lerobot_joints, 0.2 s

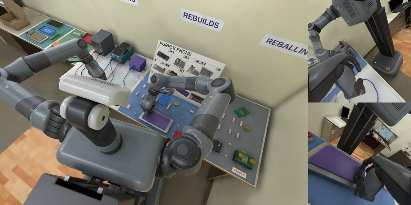R joints 89 41 -110 91 -42 64 65, 382 -4 18, 0 -1 -100, -92 40 0, 6, tips 18 29 107, 25 60 109, 6 44 66, -13 41 59. L joints 39 98 -39 114 136 -84 -88, 415 316 144, -1 0 -100, 41 91 0, 9, tips 17 -28 108, 26 -64 109, 6 -44 75, -13 -40 67. Torso joints 623. Base. Camera -35 -150 843, 51 14 -85, 28 -96 1
{"right_j1.pos": 88.6, "right_j2.pos": 40.7, "right_j3.pos": -109.5, "right_j4.pos": 90.7, "right_j5.pos": -41.6, "right_j6.pos": 63.9, "right_j7.pos": 65.0, "right_grip.pos": 6, "right_thumb_x.pos": 17.6, "right_thumb_y.pos": 29.5, "right_thumb_z.pos": 107.3, "right_index_x.pos": 25.2, "right_index_y.pos": 60.4, "right_index_z.pos": 108.9, "right_middle_x.pos": 5.6, "right_middle_y.pos": 44.0, "right_middle_z.pos": 65.5, "right_ring_x.pos": -13.4, "right_ring_y.pos": 41.3, "right_ring_z.pos": 58.6, "left_j1.pos": 39.5, "left_j2.pos": 97.5, "left_j3.pos": -38.8, "left_j4.pos": 113.8, "left_j5.pos": 135.8, "left_j6.pos": -83.6, "left_j7.pos": -87.8, "left_grip.pos": 10, "left_thumb_x.pos": 17.3, "left_thumb_y.pos": -28.4, "left_thumb_z.pos": 107.7, "left_index_x.pos": 25.5, "left_index_y.pos": -64.5, "left_index_z.pos": 109.2, "left_middle_x.pos": 5.6, "left_middle_y.pos": -43.7, "left_middle_z.pos": 75.0, "left_ring_x.pos": -13.1, "left_ring_y.pos": -40.0, "left_ring_z.pos": 66.7, "t1.pos": 622.6, "forward.pos": 0.0, "left.pos": 0.0, "turn_left.pos": 0.0}

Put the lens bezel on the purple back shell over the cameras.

{"right_j1.pos": 88.8, "right_j2.pos": 40.9, "right_j3.pos": -109.4, "right_j4.pos": 91.0, "right_j5.pos": -41.5, "right_j6.pos": 64.0, "right_j7.pos": 65.2, "right_grip.pos": 11, "right_thumb_x.pos": 17.5, "right_thumb_y.pos": 27.2, "right_thumb_z.pos": 107.4, "right_index_x.pos": 25.1, "right_index_y.pos": 62.7, "right_index_z.pos": 108.9, "right_middle_x.pos": 5.6, "right_middle_y.pos": 44.0, "right_middle_z.pos": 66.2, "right_ring_x.pos": -13.3, "right_ring_y.pos": 41.3, "right_ring_z.pos": 59.7, "left_j1.pos": 39.5, "left_j2.pos": 97.6, "left_j3.pos": -38.8, "left_j4.pos": 113.8, "left_j5.pos": 135.8, "left_j6.pos": -83.6, "left_j7.pos": -87.8, "left_grip.pos": 10, "left_thumb_x.pos": 17.2, "left_thumb_y.pos": -28.8, "left_thumb_z.pos": 108.0, "left_index_x.pos": 25.5, "left_index_y.pos": -64.5, "left_index_z.pos": 109.2, "left_middle_x.pos": 5.6, "left_middle_y.pos": -43.7, "left_middle_z.pos": 74.3, "left_ring_x.pos": -13.1, "left_ring_y.pos": -40.0, "left_ring_z.pos": 66.8, "t1.pos": 622.7, "forward.pos": 0.0, "left.pos": 0.0, "turn_left.pos": 0.0}
